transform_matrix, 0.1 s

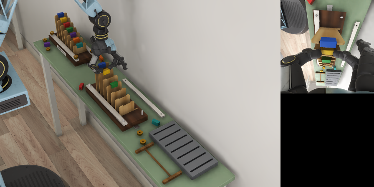R 580 -20 174, 0 -10 -100, 100 8 -1, 30, tips 0 -28 156, 30 95 177, 0 25 159, -30 94 176. Base. Camera -60 -1420 1284, 40 66 -63, 86 -51 0
matrix: -0.077 0.997 -0.003 0.580 0.992 0.077 -0.098 -0.020 -0.097 -0.010 -0.995 0.174; gripper: 0.030; thumb: 0.000 -0.028 0.156; index: 0.030 0.095 0.177; middle: 0.000 0.025 0.159; ring: -0.030 0.094 0.176
base: 0.000 0.000 0.000

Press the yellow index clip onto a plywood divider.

matrix: -0.076 0.997 -0.006 0.579 0.992 0.075 -0.099 -0.021 -0.098 -0.013 -0.995 0.170; gripper: 0.015; thumb: 0.000 -0.008 0.147; middle: 0.000 -0.007 0.141; ring: -0.030 0.095 0.176
